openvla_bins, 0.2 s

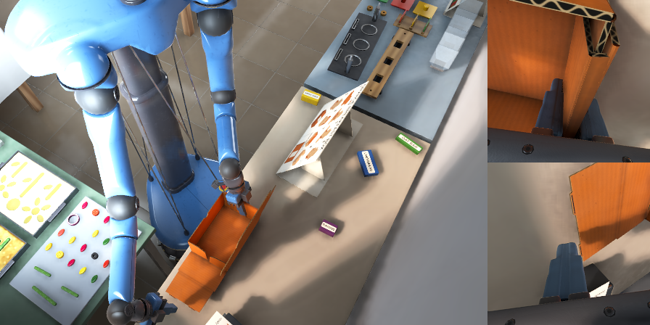R -239 485 1368, 53 24 82, 44 -90 -2, 0. L 4 183 1585, 23 72 65, 51 -66 55, 16. Base. Camera 1507, -2 -49 -87

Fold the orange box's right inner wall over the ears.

138 129 142 136 132 126 0 129 127 128 119 124 130 1 128 128 128
